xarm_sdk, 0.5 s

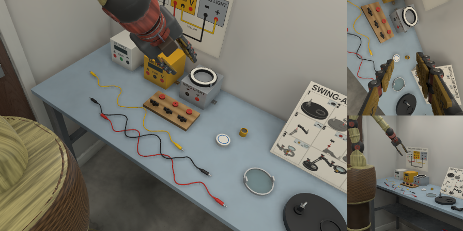R 464 -204 426, 61 -10 -78, 70 -39 60, 46. Base. Camera -47 -455 843, 61 29 -74, 52 -85 9
arm.set_servo_cartesian([463.7, -204.2, 425.8, 142.6, -10.0, 68.0])
arm.set_gripper_position(296)
base.move(0.0, 0.0, 0.0)

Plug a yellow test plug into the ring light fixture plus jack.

arm.set_servo_cartesian([484.3, -191.9, 434.1, 147.8, 1.4, 73.7])
base.move(0.1, 0.2, 0.0)
